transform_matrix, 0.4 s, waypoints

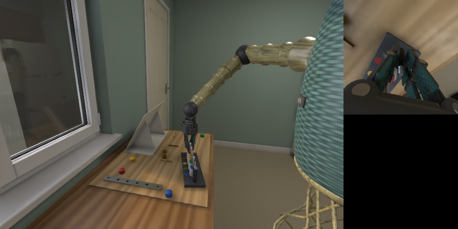R 615 -365 85, -2 0 -100, -77 -64 2, 15. Base. Camera 332 539 563, 39 -88 -28, -91 -41 1
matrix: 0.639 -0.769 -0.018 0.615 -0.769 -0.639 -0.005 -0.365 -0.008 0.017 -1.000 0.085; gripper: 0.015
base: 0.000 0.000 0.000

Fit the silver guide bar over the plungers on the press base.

matrix: 0.639 -0.769 -0.020 0.614 -0.769 -0.639 -0.006 -0.366 -0.008 0.019 -1.000 0.082; gripper: 0.036
